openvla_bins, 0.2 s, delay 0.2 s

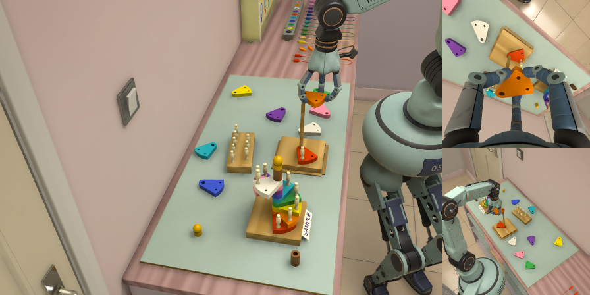R 288 -152 1334, 4 78 62, -20 61 -76, 44, tips 0 -18 145, 19 11 145, -43 25 146. Base. Camera 978, -7 -78 -62

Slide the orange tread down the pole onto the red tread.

129 133 132 128 128 128 52 128 128 128 128 128 128 128 128 128 128 128 128
